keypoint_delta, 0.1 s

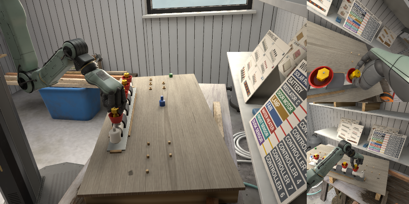R -175 412 795, 1 100 0, 86 -1 -51, 15, tips 17 32 149, 25 79 150, 8 54 79, -14 51 71. Base. Camera 1264, -3 44 90, 100 7 0

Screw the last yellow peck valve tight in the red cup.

R500500500508499495492500505t486507500i514493500m500500502r500500502 B500500500
